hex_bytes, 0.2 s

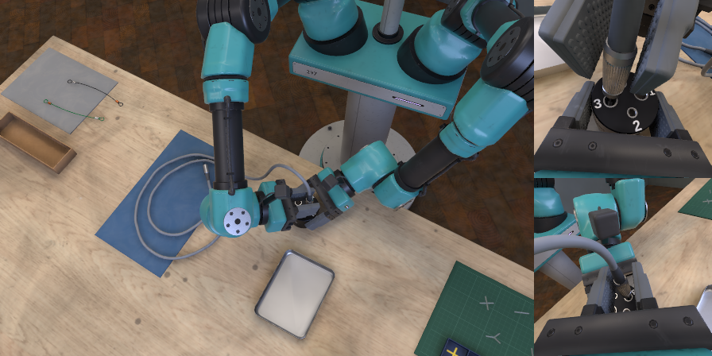R 21 880 401, 92 31 24, 24 1 -97, 26. L 10 955 414, -83 38 -40, -43 0 90, 69. Camera 979, -7 88 46, 100 8 0

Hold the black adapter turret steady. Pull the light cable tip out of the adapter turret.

7CB80080F800800800B9E800800800800800800677
